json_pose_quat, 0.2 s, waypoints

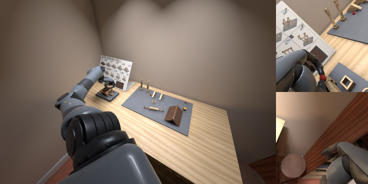R 540 -275 1139, 0 0 -100, 100 0 0, 96, tips 17 -13 122, 29 106 123, 6 107 125, -18 107 121. L 223 816 870, 0 0 -100, -97 -25 0, 2, tips 17 -33 107, 25 -57 108, 6 -45 64, -13 -42 57. Base. Head 60 39. Camera 93 74 1399, 39 67 -63, 87 -50 0
{"right": {"position": [0.540, -0.275, 1.139], "rotation": [0.000, -0.707, -0.707, 0.000], "gripper": 0.096, "thumb": [0.017, -0.013, 0.122], "index": [0.029, 0.106, 0.123], "middle": [0.006, 0.107, 0.125], "ring": [-0.018, 0.107, 0.121]}, "left": {"position": [0.223, 0.816, 0.870], "rotation": [0.000, -0.789, 0.614, 0.001], "gripper": 0.002, "thumb": [0.017, -0.033, 0.107], "index": [0.025, -0.057, 0.108], "middle": [0.006, -0.045, 0.064], "ring": [-0.013, -0.042, 0.057]}, "base": [0.000, 0.000, 0.000], "head": [1.046, 0.682]}

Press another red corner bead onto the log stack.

{"left": {"position": [0.224, 0.817, 0.873], "gripper": 0.000, "thumb": [0.018, -0.037, 0.105], "index": [0.025, -0.053, 0.106], "ring": [-0.013, -0.041, 0.057]}}
